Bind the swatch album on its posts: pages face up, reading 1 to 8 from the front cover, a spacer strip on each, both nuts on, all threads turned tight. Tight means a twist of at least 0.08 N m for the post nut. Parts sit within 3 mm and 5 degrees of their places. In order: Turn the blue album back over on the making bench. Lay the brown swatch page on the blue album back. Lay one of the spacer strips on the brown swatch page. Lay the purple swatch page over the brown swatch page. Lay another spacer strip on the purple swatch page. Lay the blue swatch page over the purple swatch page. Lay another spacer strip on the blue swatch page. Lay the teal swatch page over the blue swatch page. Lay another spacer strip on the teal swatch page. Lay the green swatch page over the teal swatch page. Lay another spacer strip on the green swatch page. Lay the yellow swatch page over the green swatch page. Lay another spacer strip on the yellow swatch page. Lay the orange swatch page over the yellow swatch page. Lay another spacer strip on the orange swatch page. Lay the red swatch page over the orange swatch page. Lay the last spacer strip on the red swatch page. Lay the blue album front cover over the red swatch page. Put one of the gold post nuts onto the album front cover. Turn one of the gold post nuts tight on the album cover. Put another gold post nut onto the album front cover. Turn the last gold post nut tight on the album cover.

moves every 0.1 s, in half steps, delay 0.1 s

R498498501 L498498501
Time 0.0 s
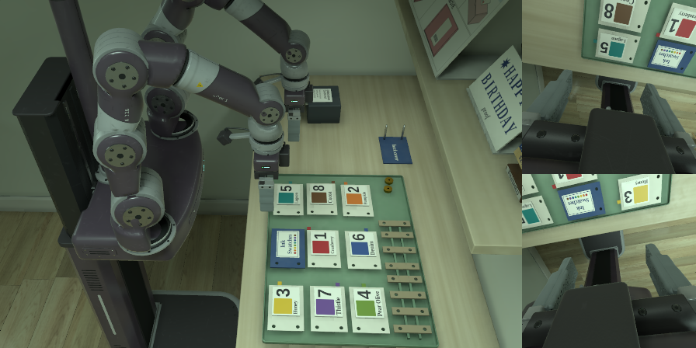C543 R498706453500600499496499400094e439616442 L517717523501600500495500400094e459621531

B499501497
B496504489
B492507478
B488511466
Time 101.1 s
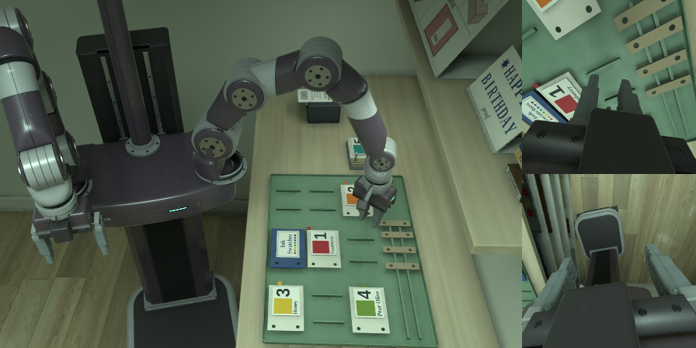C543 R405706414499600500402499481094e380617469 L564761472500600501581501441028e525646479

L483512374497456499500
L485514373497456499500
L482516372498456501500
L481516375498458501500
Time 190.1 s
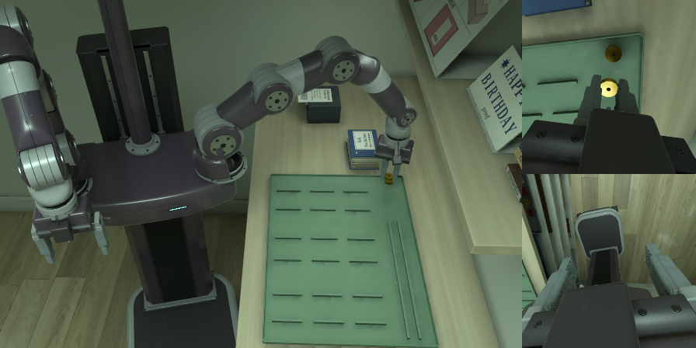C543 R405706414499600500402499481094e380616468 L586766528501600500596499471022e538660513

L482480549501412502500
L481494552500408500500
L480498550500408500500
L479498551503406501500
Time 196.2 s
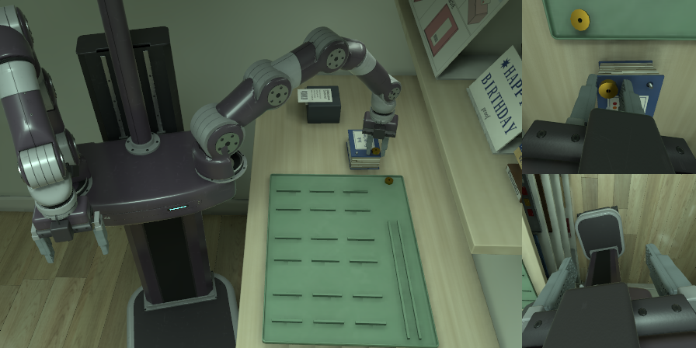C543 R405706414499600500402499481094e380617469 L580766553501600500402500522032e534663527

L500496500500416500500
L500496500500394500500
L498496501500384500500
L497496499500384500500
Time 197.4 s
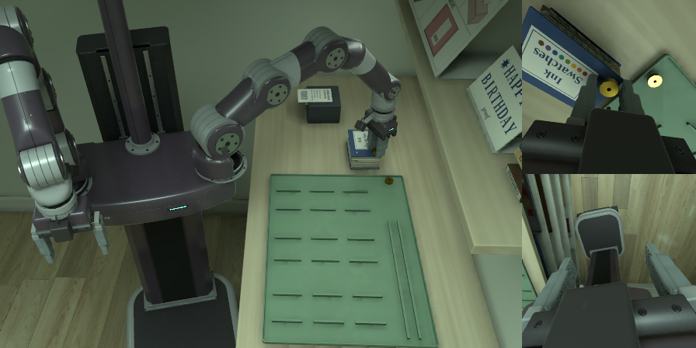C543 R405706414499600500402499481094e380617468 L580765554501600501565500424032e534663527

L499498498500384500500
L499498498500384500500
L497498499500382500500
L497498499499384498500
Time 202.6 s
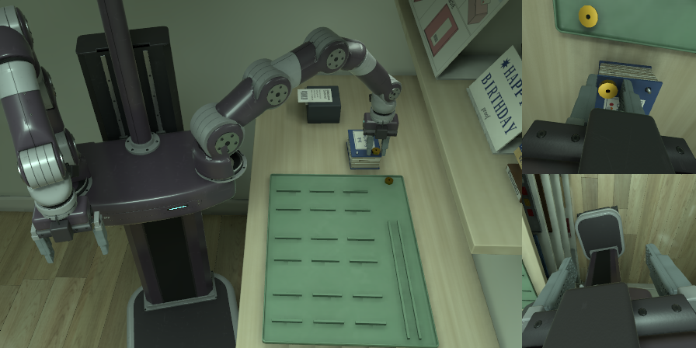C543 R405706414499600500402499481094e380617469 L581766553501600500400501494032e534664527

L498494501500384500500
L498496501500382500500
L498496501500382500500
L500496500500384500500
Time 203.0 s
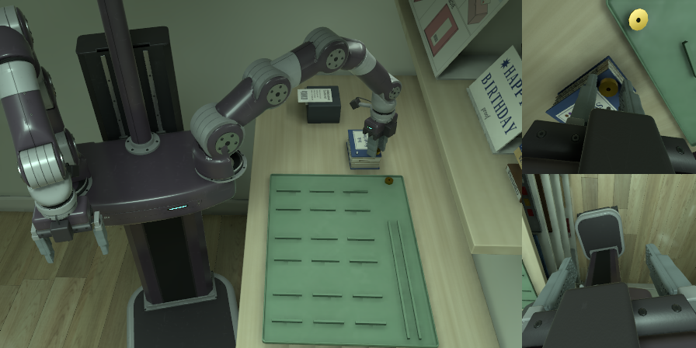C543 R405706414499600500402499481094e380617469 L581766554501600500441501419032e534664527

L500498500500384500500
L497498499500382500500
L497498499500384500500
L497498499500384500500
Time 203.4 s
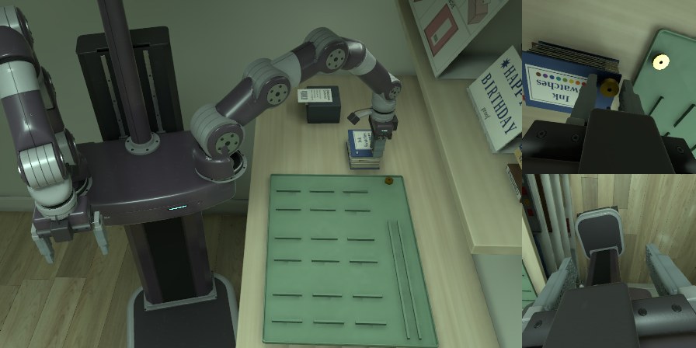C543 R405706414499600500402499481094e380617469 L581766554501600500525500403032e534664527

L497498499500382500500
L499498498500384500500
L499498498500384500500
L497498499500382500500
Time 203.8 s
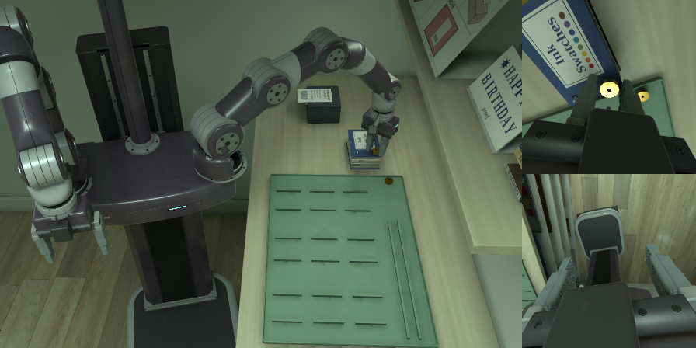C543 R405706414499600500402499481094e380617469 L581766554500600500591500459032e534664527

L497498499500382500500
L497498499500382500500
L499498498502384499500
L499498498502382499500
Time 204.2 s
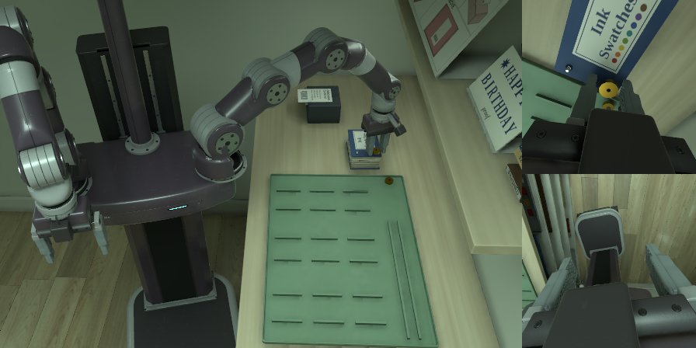C543 R405706414499600500402499481094e380617469 L580766554500600500589500546032e534664527

L498498497500382500500
L497498499500392500500
L497498499500434500500
L499498498500476500500
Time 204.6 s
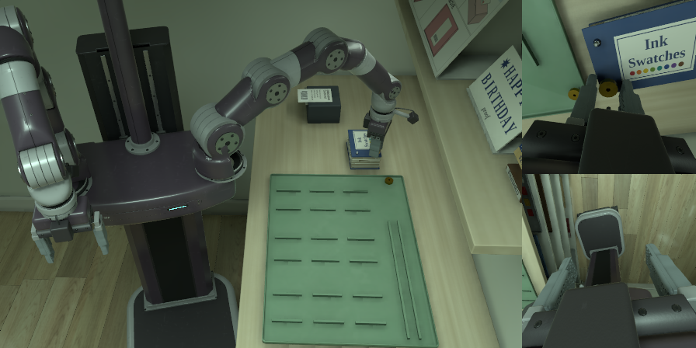C543 R405706414499600500402499481094e380617469 L580766554500600500528500596032e533664527

hold
hold
L497496499501500497481
hold
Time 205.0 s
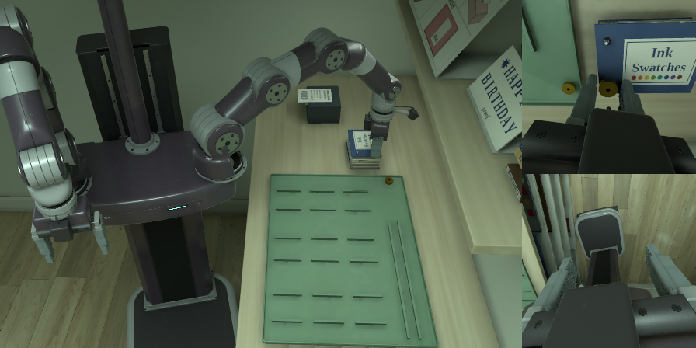C543 R405706414499600500402499481094e380617469 L580766554500600500523500597032e533663527

L499498498500500500500
L500498500
L500498500500506500500
L497500499500528500500
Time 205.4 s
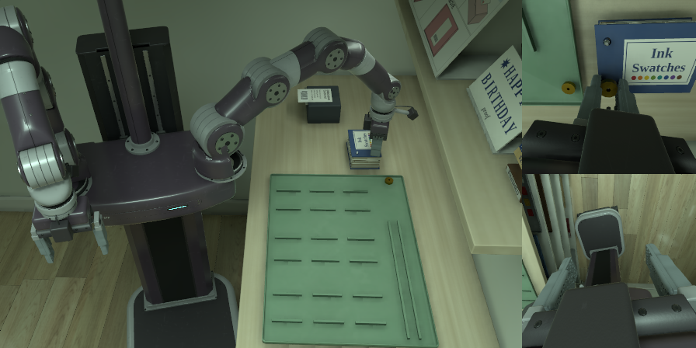C543 R405706414499600500402499481094e380617469 L580766554501600500524499597022e533664527

L497504499500554500500
L497504499500584500500
L497504499500608500500
L499504498501616502500
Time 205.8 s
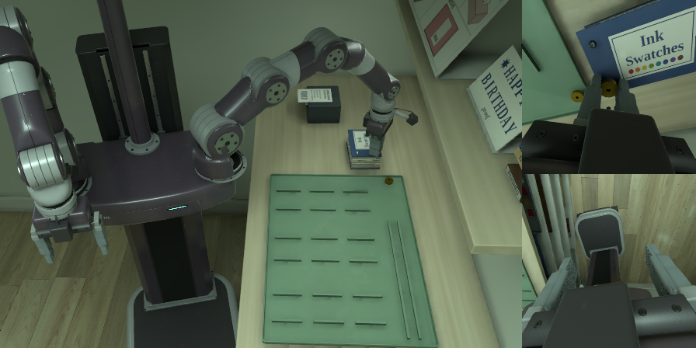C543 R405706414499600500402499481094e380617469 L581766554501600500567499574022e533664527

L499504498500616500500
L499504498500618500500
L499504498500620500500
L499504498500618500500
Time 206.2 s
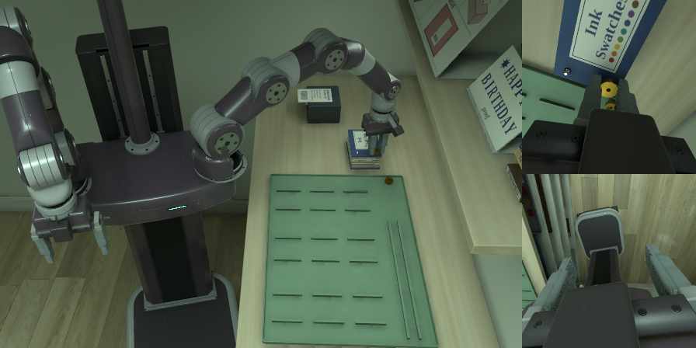C543 R405706414499600500402499481094e380617469 L581766554501600500600499505022e534664527

L499504498502618499500
L499504498502618499500
L499504498500618500500
L498504497500618500500
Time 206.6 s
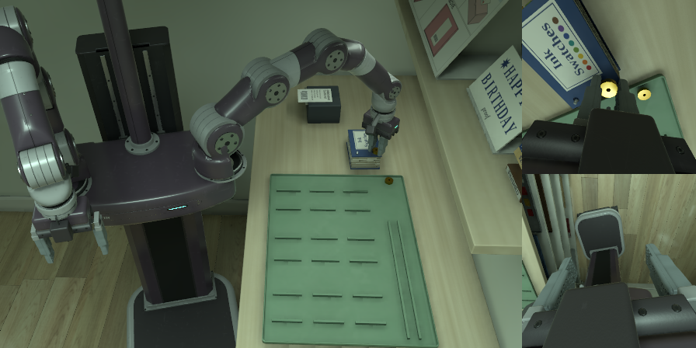C543 R405706414499600500402499481094e380617469 L581766554501600500558500418022e534665527

L498504497500616500500
L498504497500620500500
L498504497502618499500
L498504497502618499500
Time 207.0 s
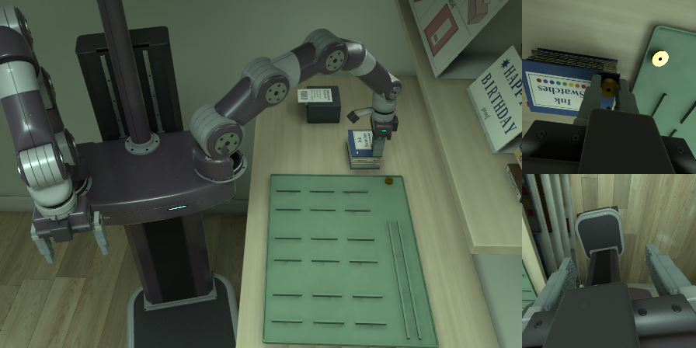C543 R405706414499600500402499481094e380617469 L581766554501600500484500401022e534665527

L496504498500618500500
L496504498500618500500
L496504498502618499500
L496504498502618499500
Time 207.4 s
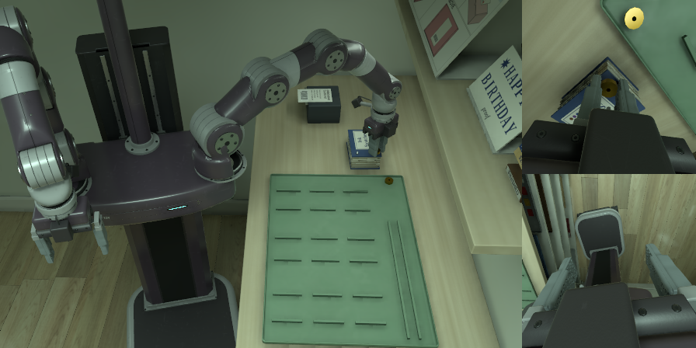C543 R405706414499600500402499481094e380617469 L581766553501600500413501451022e534664527

Re500502500 L496504498500610500500e505498501
L496504498500568500500
L496504498500524500500
hold
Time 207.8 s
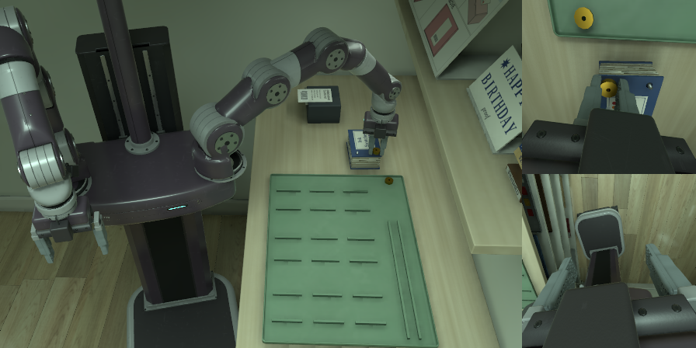C543 R405706414499600500402499481094e380617469 L581766553501600500403501523022e534664527

hold
L496504498500500500510
hold
L499504498
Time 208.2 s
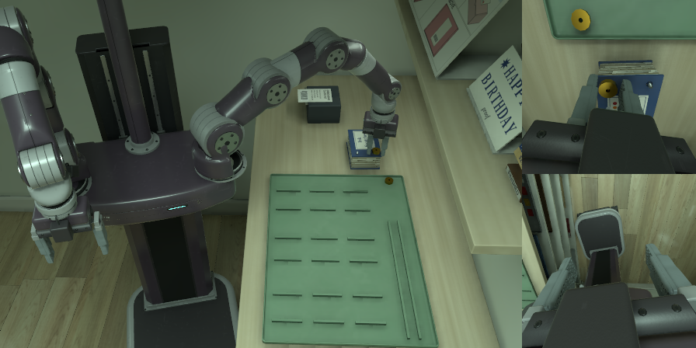C543 R405706414499600500402499481094e380617469 L580767553501600500403501523032e534664527

hold
L497496499500486500500
L497496499500460500500
L500496500500430500500
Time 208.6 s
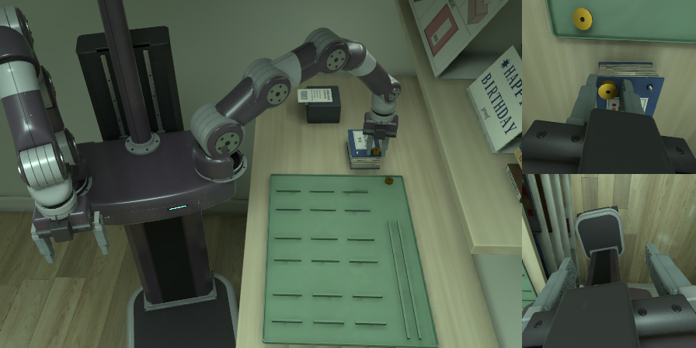C543 R405706414499600500402499481094e380617469 L581767553501600500401501515032e534664527

L500496500500402500500
L500496500500388500500
L498496501500384500500
L498496501500382500500
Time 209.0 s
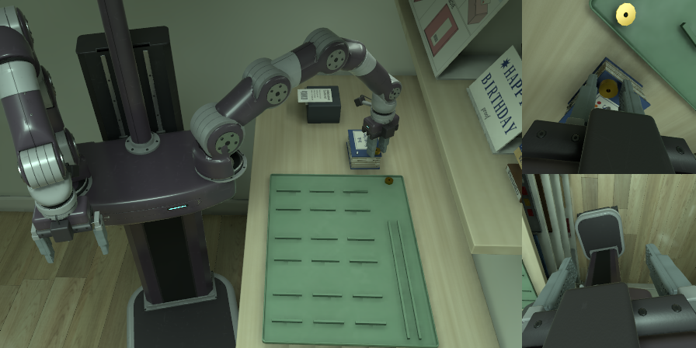C543 R405706414499600500402499481094e380617469 L581766554501600500425501434032e534664527

L498496501500384500500
L498496501500382500500
L497498499500382500500
L497498499500382500500
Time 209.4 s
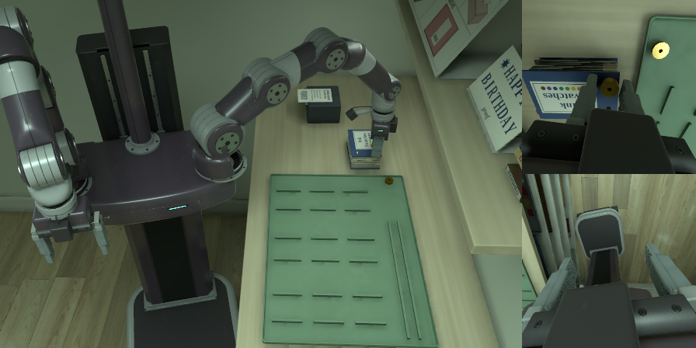C543 R405706414499600500402499481094e380617469 L581766554501600501503500400032e534664527

L499498498500382500500
L499498498500382500500
L497498499500382500500
L497498499500382500500
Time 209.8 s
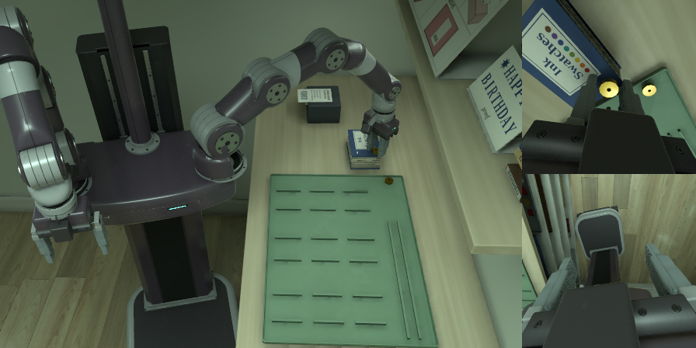C543 R405706414499600500402499481094e380617469 L581766554501600501580500440032e534664527

L497498499499384498500
L497498499499384498500
L497498499500382500500
L499498498500384500500
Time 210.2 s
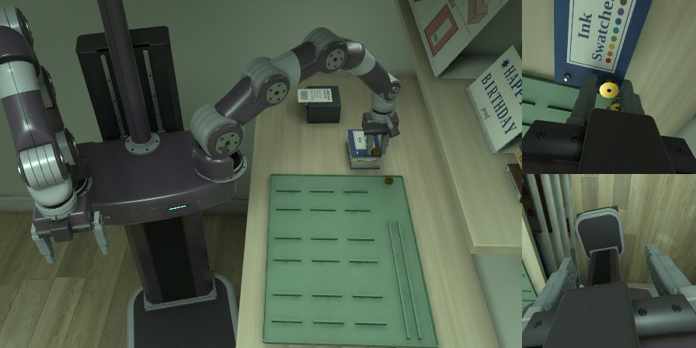C543 R405706414499600500402499481094e380617469 L581766554501600500597499526032e533664527

L498498497500384500500
L499498498500384500500
L499498498500382500500
L497498499500410500500
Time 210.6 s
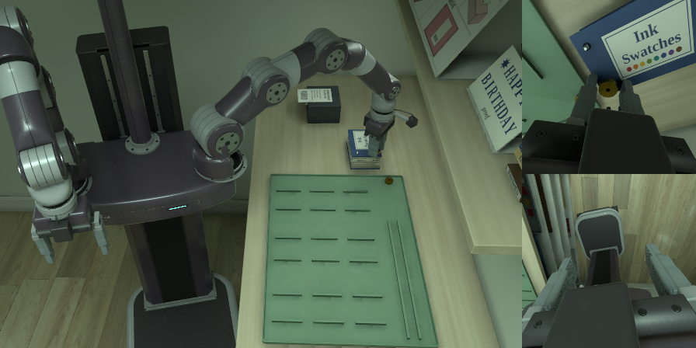C543 R405706414499600500402499481094e380617469 L581766554501600500542500591032e534664527

L497498499500456500500
hold
L499498498502500499500
hold
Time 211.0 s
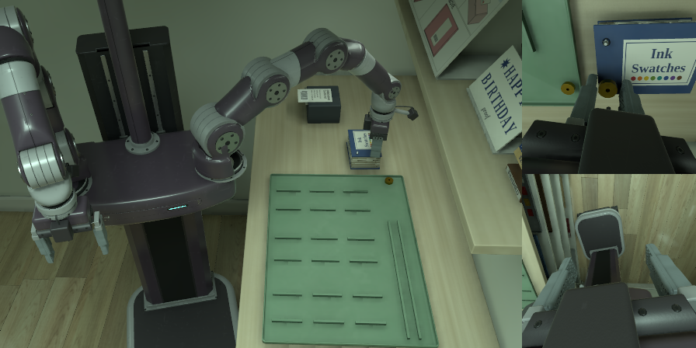C543 R405706414499600500402499481094e380617469 L580766554501600500523500597032e533664527

hold
L499496498500500500481
hold
L497498499
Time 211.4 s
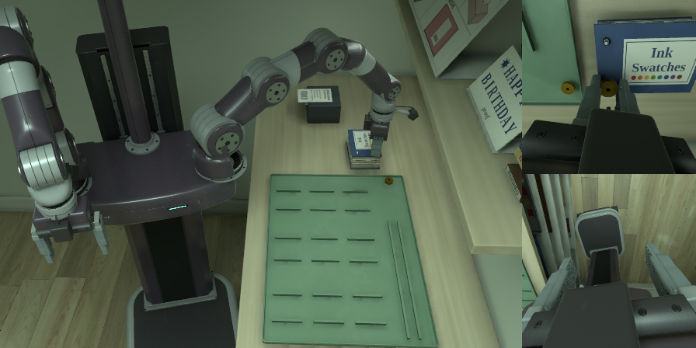C543 R405706414499600500402499481094e380617469 L581766554501600501523499597022e534664527

hold
L497500499500514500500
L497502499500540500500
L497504499500570500500
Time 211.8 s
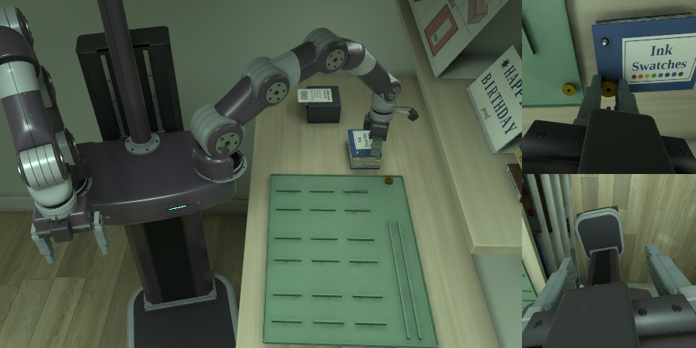C543 R405706414499600500402499481094e380617469 L581766554501600501536499593022e533664527

L498504501500594500500
L498504501500606500500
L498504501500610500500
L500504500500612500500
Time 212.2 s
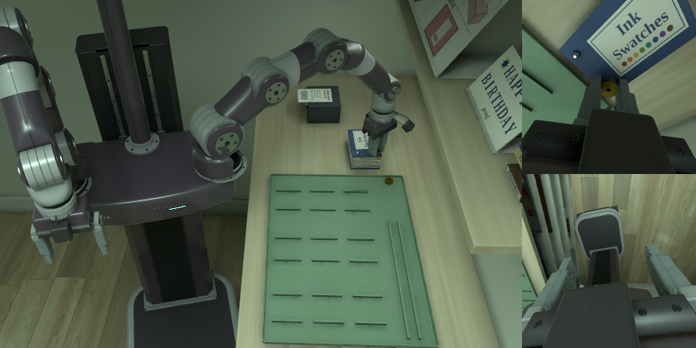C543 R405706414499600500402499481094e380617469 L581766554501600500591499542022e534664527

L500506500500614500500
L500506500500614500500
L502506499500612500500
L502506499500612500500
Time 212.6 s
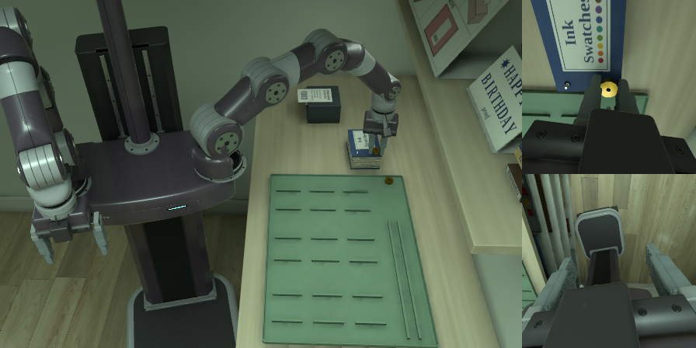C543 R404706414499600500402499481094e380617469 L581766554501600500591499459022e534665527

L502506499500610500500
L502506499502612499500
L501506497502614499500
L501506497500612500500
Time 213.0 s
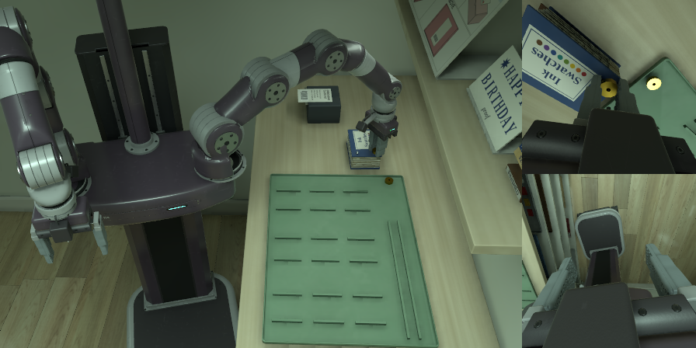C543 R404706414499600500402499481094e380617469 L581766554501600501530500404022e534665527

L501506497500610500500
L501506497500612500500
L500508496500612500500
L500508496502610499500
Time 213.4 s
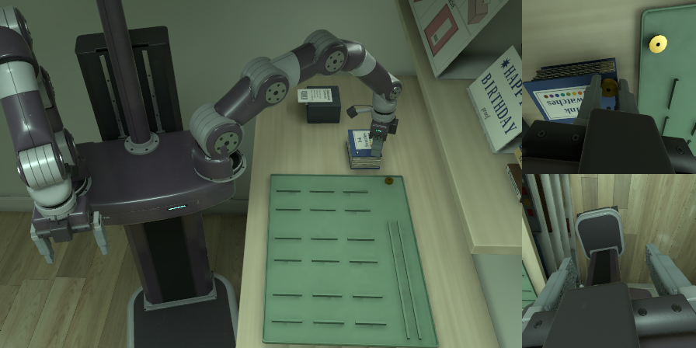C543 R404706414499600500402499481094e380617469 L581766554501600500448501414022e534665527

Re500502500 L498510497500612500500e505498501
L498510497500612500500
L498510497500612500500
L498510497500598500500
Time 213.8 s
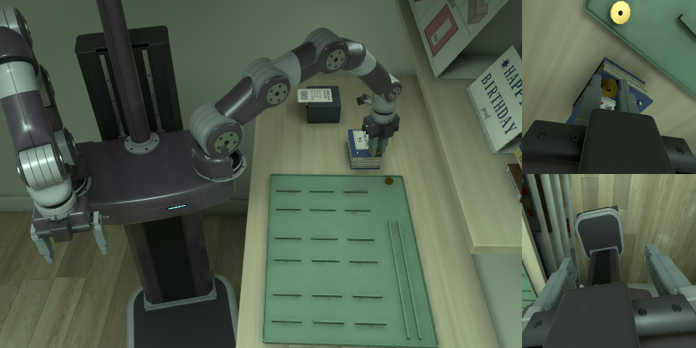C543 R404706414499600500402499481094e380617469 L581766554501600501404501472022e534664527

L498510497500578500500
L498510497500560500500
L498510497500546500500
L498508497500530500500
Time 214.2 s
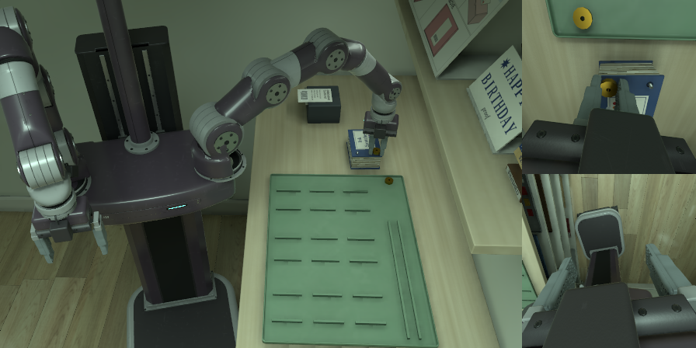C543 R404706414499600500402499481094e380617469 L581766554501600501404501529022e534664527

L495504496
hold
L496502498500502500500
hold
hold
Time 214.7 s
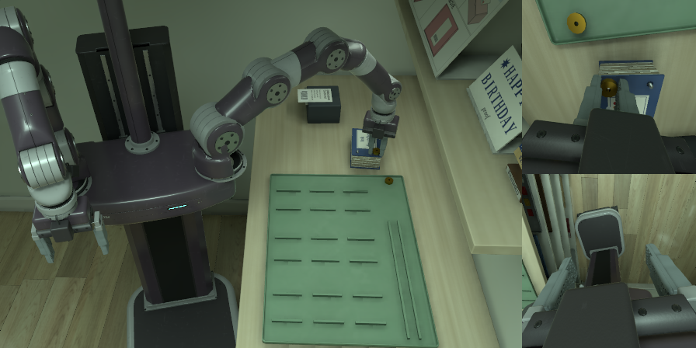C543 R405706414499600500402499481094e380617469 L581766553501600501406501534022e534664527

L496502498500500500513
hold
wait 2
L499496498
L499484498
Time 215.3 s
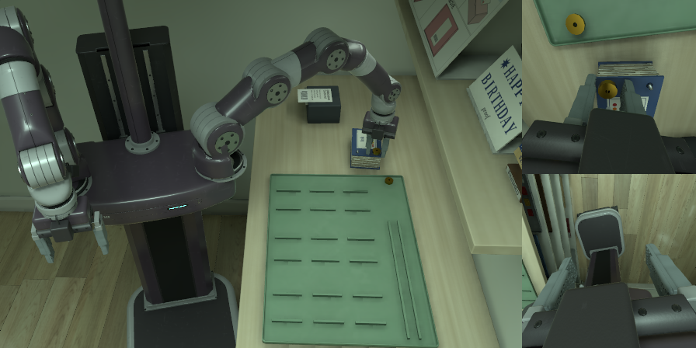C543 R405706414499600500402499481094e380617469 L581767553501600501406501534035e534664527

L499472498500498500500
L500468496500486500500
L501472493500468500500
L503482489500444500500
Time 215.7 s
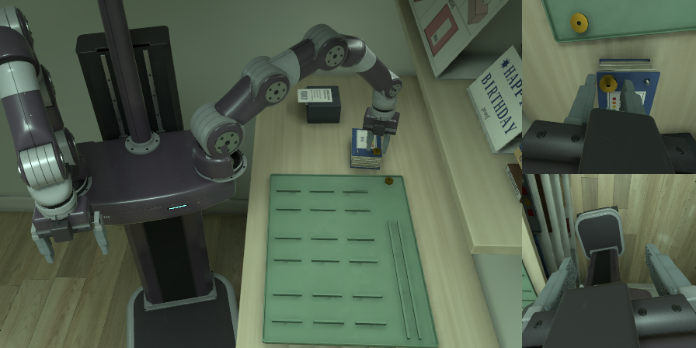C543 R405706414499600500402499481094e380617469 L581761553501600501404501526035e533660526

L506492483500424500500
L507498480500412500500
L507500480498408501500
L507498480498404501500
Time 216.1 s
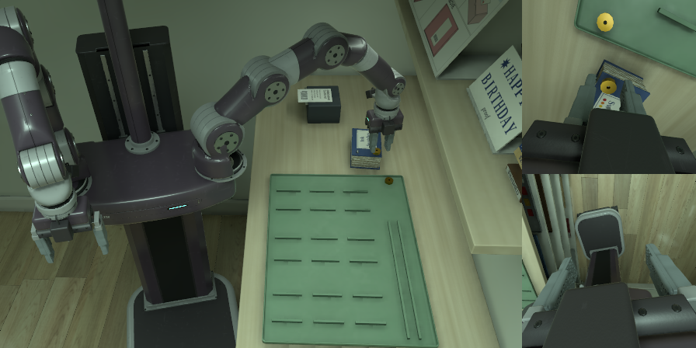C543 R405706414499600500402499481094e380617469 L582760550501600501403501477035e533659524

L505498481501404502500
L507498480501406502500
L506498478500404500500
L506498478500404500500
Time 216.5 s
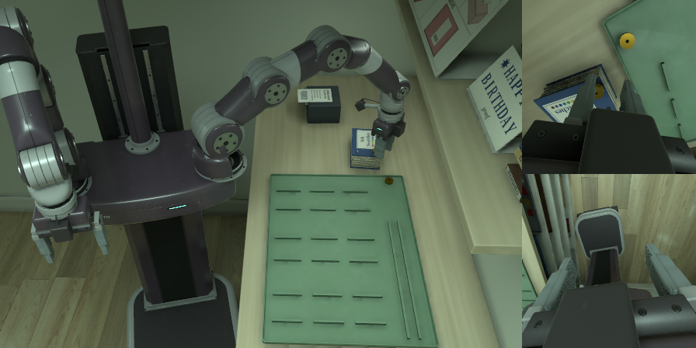C543 R405706414499600500402499481094e380617469 L584760545500600500450500414035e535660521

L507498480500404500500
L505502481500406500500
L505508481500406500500
L507516480500406500500
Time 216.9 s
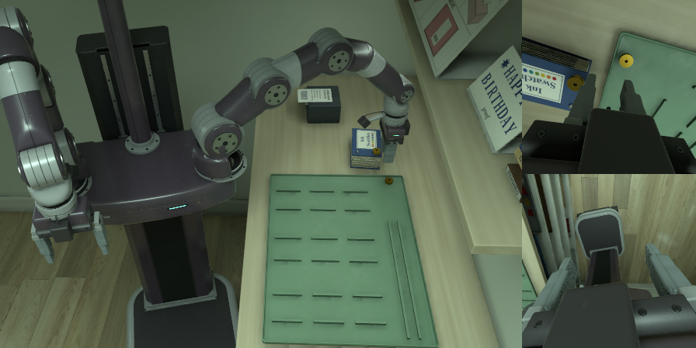C543 R405706414499600500402499481094e380617469 L586761541500600500520500402035e536661519

L508522477502406499500
L507524480502406499500
L505522481500408500500
L506522483500416500500
